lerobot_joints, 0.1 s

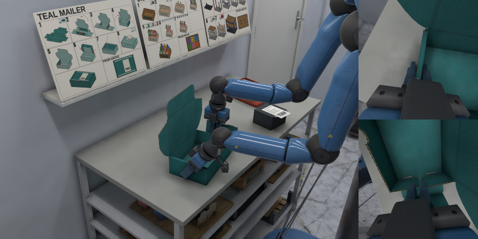R joints -20 14 88 0 -101 -58, 491 -63 76, 1 0 -100, 98 -20 0, 13. L joints -5 -1 91 -1 -55 -8, 549 174 30, 57 -4 -82, -20 -98 -9, 17. Torso joints 770. Base. Camera 259 1201 840, 26 -84 -48, -95 -30 0
{"right_j1.pos": -20.3, "right_j2.pos": 13.8, "right_j3.pos": 87.8, "right_j4.pos": 0.0, "right_j5.pos": -101.5, "right_j6.pos": -58.1, "right_grip.pos": 14, "left_j1.pos": -5.2, "left_j2.pos": -1.1, "left_j3.pos": 90.7, "left_j4.pos": -0.5, "left_j5.pos": -55.1, "left_j6.pos": -7.6, "left_grip.pos": 18, "t1.pos": 769.8, "forward.pos": 0.0, "left.pos": 0.0, "turn_left.pos": 0.0}

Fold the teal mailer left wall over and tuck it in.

{"right_j1.pos": -20.2, "right_j2.pos": 14.4, "right_j3.pos": 86.6, "right_j4.pos": 0.1, "right_j5.pos": -101.2, "right_j6.pos": -58.2, "right_grip.pos": 15, "left_j1.pos": -5.4, "left_j2.pos": -0.4, "left_j3.pos": 86.4, "left_j4.pos": -1.4, "left_j5.pos": -51.3, "left_j6.pos": -7.3, "left_grip.pos": 16, "t1.pos": 768.2, "forward.pos": 0.1, "left.pos": 0.0, "turn_left.pos": 0.0}
